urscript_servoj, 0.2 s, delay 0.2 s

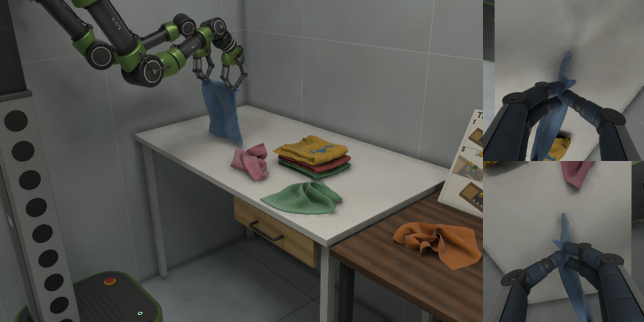R joints -12 24 86 -15 -70 -152, 677 -117 1034, 6 6 -100, -97 25 -4, 0, tips 0 -6 142, 12 8 145, -12 8 145. L joints -14 26 83 -15 -69 -154, 686 91 1035, 5 -6 -100, 98 19 4, 0, tips 0 6 141, 12 -8 144, -12 -8 145. Torso joints 760. Base. Camera -423 -1563 1479, 56 73 -38, 78 -63 -5
servoj([-0.2085, 0.4195, 1.4993, -0.2672, -1.2217, -2.6570]) # right
rq_move(255) # right
set_thumb([0.000, -0.006, 0.142]) # right
set_index([0.012, 0.008, 0.145]) # right
set_middle([-0.012, 0.008, 0.145]) # right
servoj([-0.2440, 0.4588, 1.4406, -0.2570, -1.1972, -2.6792]) # left
rq_move(255) # left
set_thumb([0.000, 0.006, 0.141]) # left
set_index([0.012, -0.008, 0.144]) # left
set_middle([-0.012, -0.008, 0.145]) # left
set_torso([0.760])
set_base([0.000, 0.000, 0.0000])

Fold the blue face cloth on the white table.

servoj([-0.2252, 0.3085, 1.6063, -0.2641, -1.2370, -2.6568]) # right
set_thumb([0.000, 0.008, 0.134]) # right
set_index([0.012, -0.006, 0.138]) # right
set_middle([-0.012, -0.004, 0.138]) # right
servoj([-0.2569, 0.3440, 1.5590, -0.2463, -1.2189, -2.6831]) # left
set_thumb([0.000, -0.008, 0.134]) # left
set_index([0.012, 0.004, 0.139]) # left
set_middle([-0.012, 0.005, 0.138]) # left
set_base([0.000, 0.000, 0.0001])
